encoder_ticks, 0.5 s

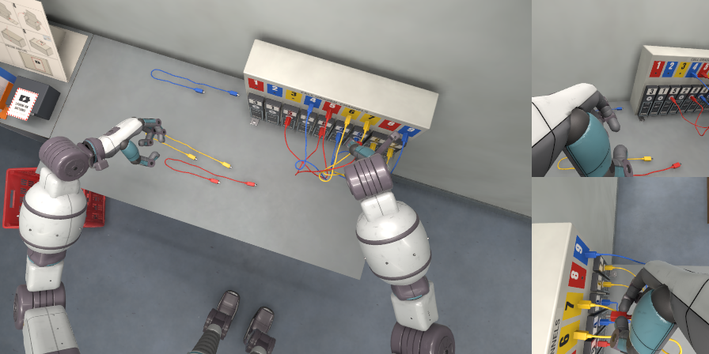R joints 62 24 -48 95 40 -103 157, 778 -57 285, 48 53 -70, -7 -77 -64, 0, tips 25 43 133, 27 72 135, 9 56 79. L joints 6 42 22 114 68 -79 30, 552 434 267, 6 -60 -80, -98 -19 7, 14, tips 24 -34 133, 26 -82 136, 9 -54 93. Torso joints 567. Base. Camera 463 57 1286, 14 7 -99, 43 -90 -1
2756,2322,1499,3131,2506,876,3838,0,25,43,133,27,72,135,9,56,79,2116,2529,2302,3348,2822,1153,2393,14,24,-34,133,26,-82,136,9,-54,93,567,0,0,2048

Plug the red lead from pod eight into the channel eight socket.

2738,2336,1539,3028,2500,965,3806,0,27,59,125,30,57,127,9,56,79,2116,2529,2302,3347,2822,1153,2392,14,24,-34,133,25,-82,135,9,-54,92,567,0,0,2048
